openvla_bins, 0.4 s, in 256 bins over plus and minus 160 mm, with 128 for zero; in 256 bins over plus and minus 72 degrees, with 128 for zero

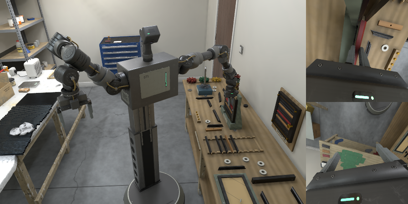R -328 77 1013, 5 87 49, 86 -29 42, 110. L 671 23 2012, 6 95 30, -100 5 2, 13. Base. Camera 2001, -5 -87 -49

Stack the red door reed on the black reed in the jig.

128 128 128 128 128 128 255 128 128 128 127 128 128 57 128 128 128
